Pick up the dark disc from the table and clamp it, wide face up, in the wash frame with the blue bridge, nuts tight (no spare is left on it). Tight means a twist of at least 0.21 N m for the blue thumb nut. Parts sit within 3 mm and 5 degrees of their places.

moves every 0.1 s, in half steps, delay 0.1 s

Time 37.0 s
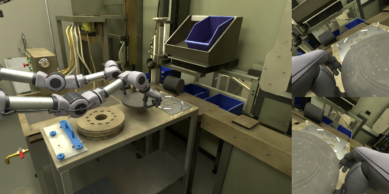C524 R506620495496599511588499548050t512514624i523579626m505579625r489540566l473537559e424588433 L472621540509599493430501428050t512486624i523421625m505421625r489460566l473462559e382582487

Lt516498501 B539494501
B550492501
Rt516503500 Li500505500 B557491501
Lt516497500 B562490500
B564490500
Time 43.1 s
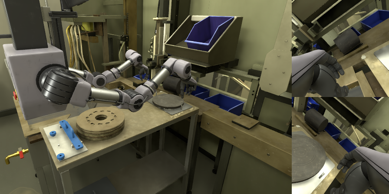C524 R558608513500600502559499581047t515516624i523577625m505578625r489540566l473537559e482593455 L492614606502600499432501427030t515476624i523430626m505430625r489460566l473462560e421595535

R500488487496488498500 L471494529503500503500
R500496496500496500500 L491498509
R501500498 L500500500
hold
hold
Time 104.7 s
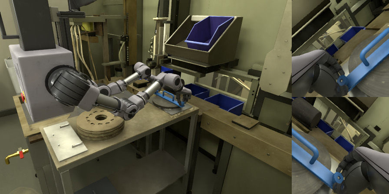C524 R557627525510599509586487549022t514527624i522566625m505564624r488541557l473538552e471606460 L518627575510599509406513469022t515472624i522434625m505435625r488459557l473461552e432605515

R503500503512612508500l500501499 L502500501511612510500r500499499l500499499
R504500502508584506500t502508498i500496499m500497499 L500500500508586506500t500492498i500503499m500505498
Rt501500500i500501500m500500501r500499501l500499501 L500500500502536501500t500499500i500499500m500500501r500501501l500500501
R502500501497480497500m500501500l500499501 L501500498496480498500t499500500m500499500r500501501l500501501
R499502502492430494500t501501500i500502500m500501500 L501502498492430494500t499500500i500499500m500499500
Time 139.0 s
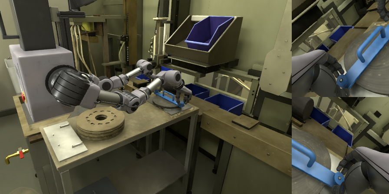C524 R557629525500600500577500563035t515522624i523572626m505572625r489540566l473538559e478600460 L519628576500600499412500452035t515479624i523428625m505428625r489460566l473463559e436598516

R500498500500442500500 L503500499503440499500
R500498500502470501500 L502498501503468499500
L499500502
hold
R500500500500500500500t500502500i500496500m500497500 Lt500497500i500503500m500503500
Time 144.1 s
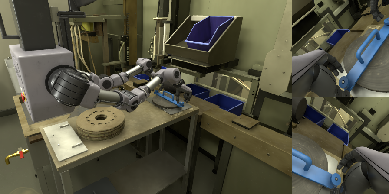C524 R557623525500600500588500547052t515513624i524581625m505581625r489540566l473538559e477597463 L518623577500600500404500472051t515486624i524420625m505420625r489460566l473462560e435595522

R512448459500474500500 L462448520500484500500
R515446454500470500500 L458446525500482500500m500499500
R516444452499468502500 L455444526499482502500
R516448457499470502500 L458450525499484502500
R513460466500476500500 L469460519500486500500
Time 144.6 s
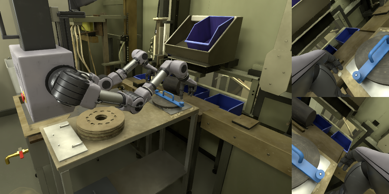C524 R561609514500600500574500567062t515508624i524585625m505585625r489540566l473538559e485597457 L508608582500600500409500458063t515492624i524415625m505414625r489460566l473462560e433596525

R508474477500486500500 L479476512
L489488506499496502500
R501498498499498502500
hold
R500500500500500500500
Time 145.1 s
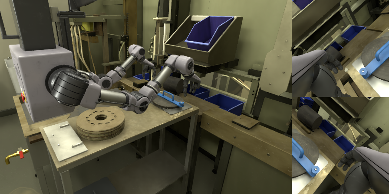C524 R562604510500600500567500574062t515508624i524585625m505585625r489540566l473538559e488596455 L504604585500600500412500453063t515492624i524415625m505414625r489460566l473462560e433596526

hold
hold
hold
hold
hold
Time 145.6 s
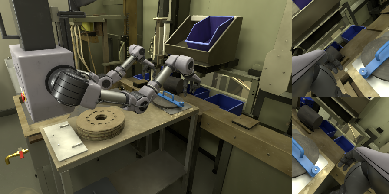C524 R562604510500600500567500574062t515508624i524585625m505585625r489540566l473538559e488596455 L504604585500600500412500453063t515492624i524415625m505414625r489460566l473462560e433595526

hold
hold
hold
hold
hold
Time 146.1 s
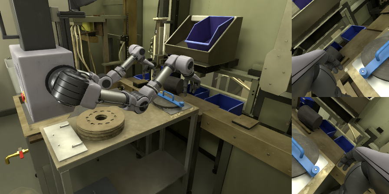C524 R562604510500600500567500574062t515508624i524585625m505585625r489540566l473538559e488596455 L504604585500600500412500453063t515492624i524415625m505414625r489460566l473462560e433595526

done
